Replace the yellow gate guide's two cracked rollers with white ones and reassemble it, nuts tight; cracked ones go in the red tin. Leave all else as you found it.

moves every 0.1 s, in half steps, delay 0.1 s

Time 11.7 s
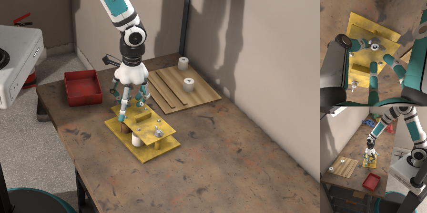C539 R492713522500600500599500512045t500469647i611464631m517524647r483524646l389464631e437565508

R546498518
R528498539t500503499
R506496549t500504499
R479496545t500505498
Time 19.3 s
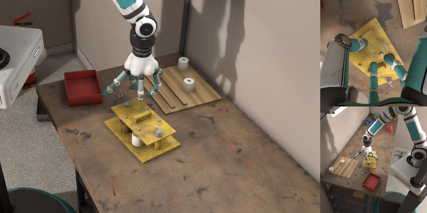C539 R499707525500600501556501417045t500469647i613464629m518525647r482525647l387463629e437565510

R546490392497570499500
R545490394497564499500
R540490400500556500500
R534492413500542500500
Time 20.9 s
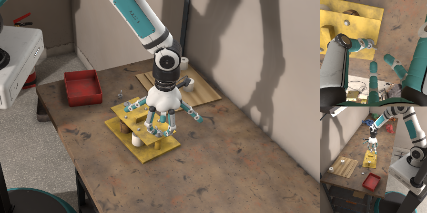C539 R516709488500600500487500401045t500470646i613464629m518525647r482524647l387463629e446571492

R493522498
R477510499
R457502498
R458498480
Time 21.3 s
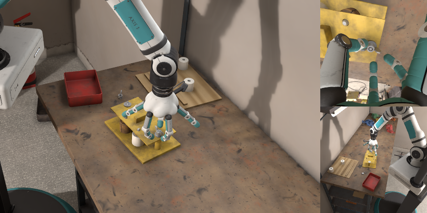C539 R513714488500600500487500401045t500470646i613464629m518525647r482524647l387463629e448573492

R468498460
R494498449t500502500
R519498449
R538498468t500504499
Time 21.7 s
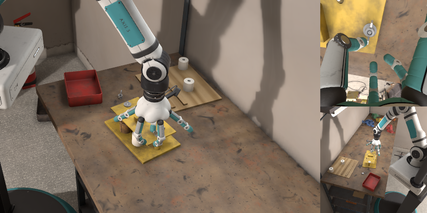C539 R510713479500600500487500401046t500467648i613464629m518525647r482524647l387463629e446572487

R548498492
R544498519t500503499
R530498540
R506498549
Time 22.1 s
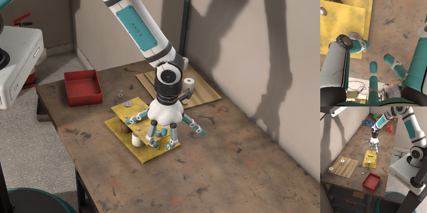C539 R518713480500600500487500401042t500474646i613464629m518525647r482524647l387463629e450575487

R480498547t500497501
R458498531
R448498509t500495502
R449498481t500495502
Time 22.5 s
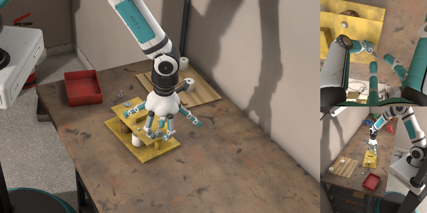C539 R514713488500600500487500401043t500472646i613464629m518525647r482524647l387463629e449573492

R463498460
R489498449
R514498449t500502499
R535498465t500503498
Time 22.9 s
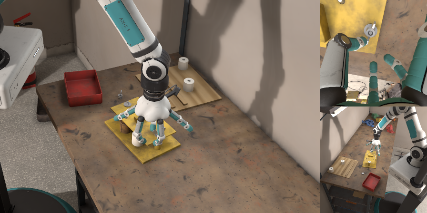C539 R509713481500600500487500401047t500466648i613464629m518525647r482524647l387463629e445570489

R548498486t500505498
R547498514t500504498
R535498537t500502499
R510498549
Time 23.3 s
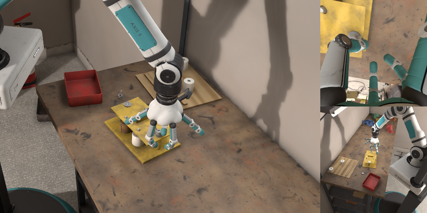C539 R518713480500600500487500401043t500472645i613464629m518525647r482524647l387463629e450574487

R485498549t500498501
R461498534t500496502
R449498513
R449498486t500496502
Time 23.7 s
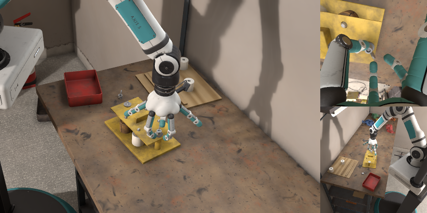C539 R515713488500600500487500401043t500472646i613464629m518525647r482524647l387463629e449573492

R461498465t500497502
R483498451t500499501
R508498449t500502500
R532500462t500504499
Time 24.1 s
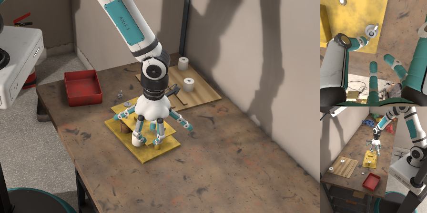C539 R509713480500600500487500401047t500466649i613464629m518525647r482524647l387463629e446571488

R546498480t500505498
R549498507t500505498
R540496531
R516498547
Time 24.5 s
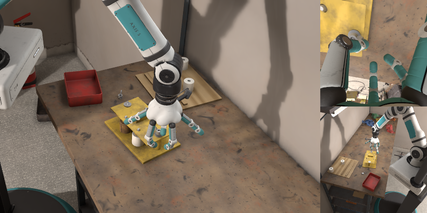C539 R519713480500600500487500401042t500473646i613464629m518525647r482524647l387463629e450575488

R489498550
R465498539t500496501
R451498518t500495501
R449498492t500495501
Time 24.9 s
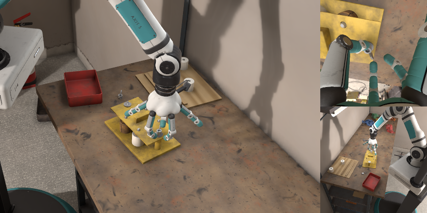C539 R515712488500600500487500401043t500473646i613464629m518525647r482524647l387463629e449573492

R458498468
R478498453
R504498448
R528500459t500503500
